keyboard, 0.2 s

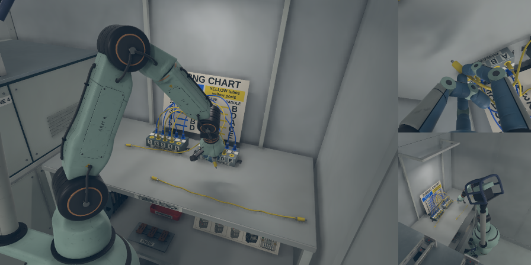R 83 607 857, 14 91 40, -22 -36 91, 15, tips 0 28 100, 8 0 142, -10 1 143. Base. Camera 712, 2 49 87, 100 -4 0

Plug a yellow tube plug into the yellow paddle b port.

> a13 r7 w25 i10 e8 j5 x15
